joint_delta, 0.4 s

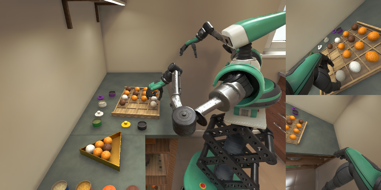R joints 122 70 -73 129 -93 95 -122, 421 -210 251, 0 0 -100, 100 0 0, 96, tips 15 -12 123, 21 106 124, 4 106 125, -13 107 122, -28 104 102. L joints 60 59 -44 133 41 -107 79, 468 232 75, 3 2 -100, -88 -47 -4, 34, tips 15 -13 124, 15 -80 125, 6 -44 74, -10 -41 66, -21 -39 59. Torso joints 204. Camera 70 963 544, 48 -74 -47, -84 -54 -1

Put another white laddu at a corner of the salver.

L491502495500492509505498t500497500i500502500m500500500r500500499l500500500
